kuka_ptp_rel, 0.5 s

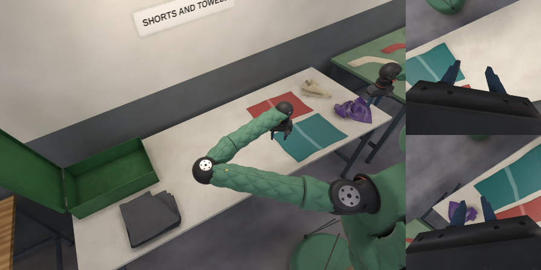R joints 124 54 -110 125 -70 85 -114, 600 -215 341, -1 0 -100, -1 100 0, 34. L joints 112 73 -103 136 -80 91 -132, 523 328 272, 0 0 -100, 24 97 0, 58. Torso joints 672. Base. Camera -300 732 1317, 66 1 -75, -11 -99 -11

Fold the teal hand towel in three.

R: PTP_REL {A1 -4.66, A2 -8.80, A3 -0.85, A4 2.44, A5 -4.42, A6 -7.06, A7 5.97}
L: PTP_REL {A1 -4.22, A2 -5.23, A3 -2.46, A4 -4.84, A5 -4.75, A6 -4.72, A7 7.42}
L: GRIP(50.4)
SET_base({forward 0.0, left 0.4, turn_left 0.02})
